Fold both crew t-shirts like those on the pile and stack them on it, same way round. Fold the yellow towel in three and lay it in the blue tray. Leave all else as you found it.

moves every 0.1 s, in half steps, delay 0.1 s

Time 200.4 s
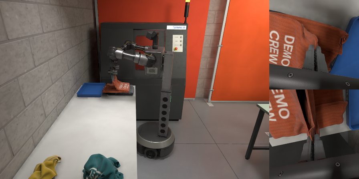C523 R437689816500600500400500500004e479597855 L437690764500600500400500500003e446592710

R535460504499500504500 L537458503
R542454506 L545452504500500502500
R544452506501500504500 L548450507501500504500
R546452506e526446528 L548452507
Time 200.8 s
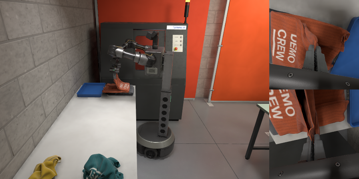C523 R444681817498600500400498500004e483590862 L444681765498600500400498500003e448586709

R548452505498500502500e527444525 L548452507499500504500
R550454507498500502500e529448527 L552454507
R550456509498500502500 L554454508500500502500
R551458511500500502500 L552456508500500502500
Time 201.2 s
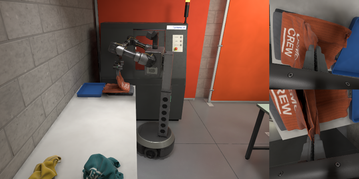C523 R452673818496600500400496500004e487582866 L452673766495600500400495500003e450580710

R553460510500500502500 L552458508
R555462510500500502500 L555460510498500502500
R555460510 L557462512e521460523
R557462512500500502500 L559462513500500502500e523460526
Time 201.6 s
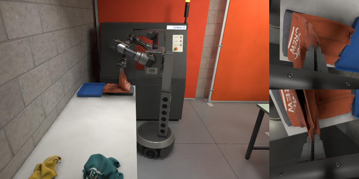C523 R462665820493600500400493500004e493576872 L462665767494600500400494500003e453573712

R559462513 L557464514500500502500e523460524
R557468514 L557466514500500502500
R553470512500500500500 L553470512
R543476510 L543478510
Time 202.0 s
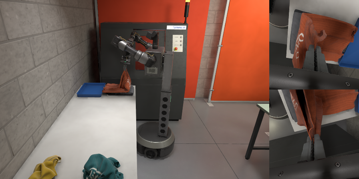C523 R473658822492600500400492500004e499570877 L473658770492600500400492499003e457566717

R532482508500500502500 L532484508500500500500
R519490505 L517492503
L508496500
hold
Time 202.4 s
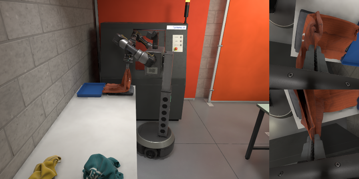C523 R480655824491600500400491500004e503567880 L480655772491600500400491499003e460562720

hold
hold
hold
hold
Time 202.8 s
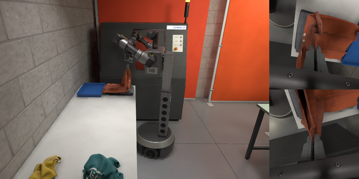C523 R480655824491600500400491500004e503567880 L480655772492600500400492499003e460562720

L500500500 B498500500
B489500500
B473500500
B457500500
B448500501
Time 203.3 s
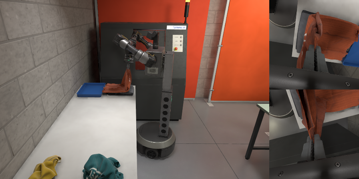C523 R483655823492600500400492500004e508567879 L483655771493600500400493499003e465562719

L520494496501500504500 B446500501
B450500501
L494502501 B461500500
L486504503 B478500500
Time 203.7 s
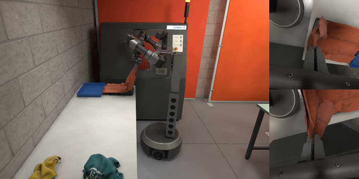C523 R507654817490600500400490500004e528567873 L507654765491600500400491499003e486562714

hold
hold
hold
hold
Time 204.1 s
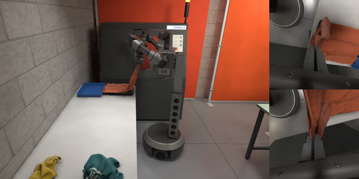C523 R510655816491600500400491500004e534567872 L511655764491600500400491499003e491562713

hold
hold
hold
hold
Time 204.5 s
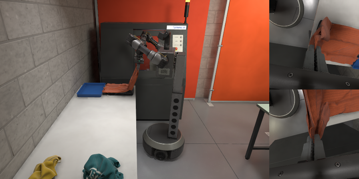C523 R511654816491600500400491500004e534567872 L511654764491600500400491499003e491562713

hold
hold
hold
hold
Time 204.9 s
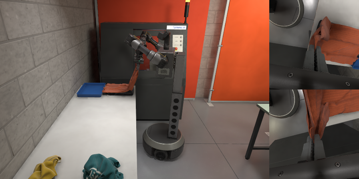C523 R511655816491600500400491500004e534567872 L511655764491600500400491499003e491562713

hold
hold
hold
hold
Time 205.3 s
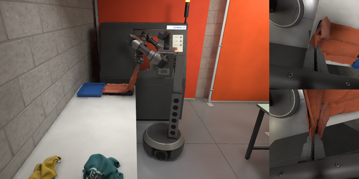C523 R511655816491600500400491500004e534567872 L511655764491600500400491499003e491562713

hold
hold
hold
hold
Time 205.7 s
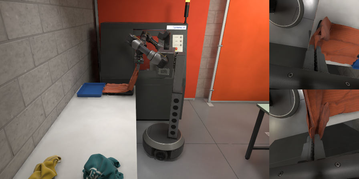C523 R511655816491600500400491500004e534567872 L511655764491600500400491499003e491562713

hold
hold
R504492499 L504492499
R508484500500500498500 L508484500500500498500
R514474501499500496500 L514474499499500496500
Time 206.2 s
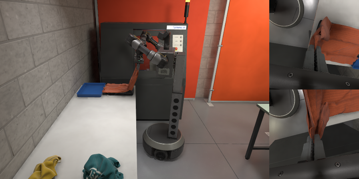C523 R511654816491600500400491500004e534567872 L511654764491600500400491499003e491562713

R518466501501500496500 L518466501
R520460500501500496500e528462497 L520460500501500496500
R522458500501500494500e537450493 L522458500501500494500
R524456500501500494500e538454497 L524458500500500492500
